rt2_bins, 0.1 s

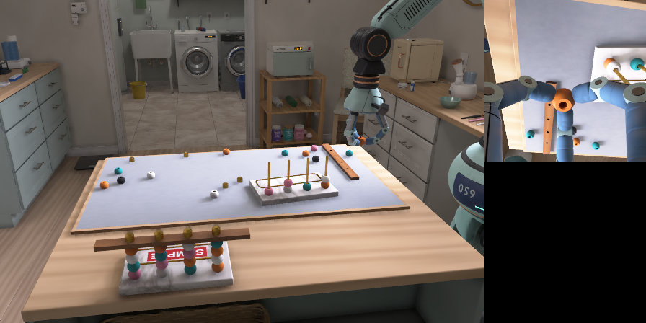R 438 -109 142, 1 0 -100, 75 -66 0, 19, tips 0 -20 132, 14 8 132, -14 8 132. Base. Camera 1140 684 516, -39 -84 -38, -91 43 -1

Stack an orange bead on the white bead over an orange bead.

0 144 122 128 128 128 128 248 128 128 128 128 128 128 128 128 128 128 128 128
